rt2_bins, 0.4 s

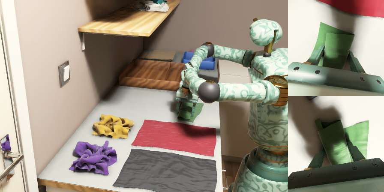R 500 -56 16, 3 0 -100, -100 8 -3, 66. L 505 80 16, 3 0 -100, 100 -7 3, 68. Base. Camera 466 1579 740, 16 -91 -39, -98 -19 3

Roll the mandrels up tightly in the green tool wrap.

0 127 127 128 130 130 126 116 129 128 129 127 129 125 111 128 128 128
